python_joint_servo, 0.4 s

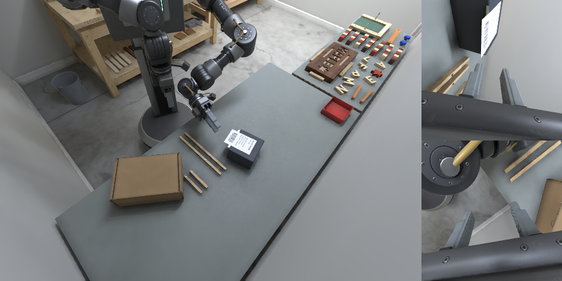R joints 117 -2 -120 92 -58 18 -87, 540 -13 1031, 14 0 -99, 99 2 14, 60. L joints 76 19 -107 94 -5 -92 25, 693 137 972, 93 28 -25, 24 6 97, 30. Torso joints 760. Base. Camera 1108 -67 1594, -49 22 -84, 35 94 4
right.servo_j([2.048, -0.039, -2.093, 1.613, -1.019, 0.314, -1.510])
right.gripper.move(0.060)
left.servo_j([1.321, 0.328, -1.871, 1.641, -0.087, -1.599, 0.445])
left.gripper.move(0.030)
torso.move(0.760)
base.move(0.000, 0.000, 0.000)

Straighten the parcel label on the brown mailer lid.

right.servo_j([2.048, -0.038, -2.092, 1.616, -1.019, 0.313, -1.508])
left.servo_j([1.303, 0.313, -1.966, 1.605, -0.026, -1.707, 0.585])
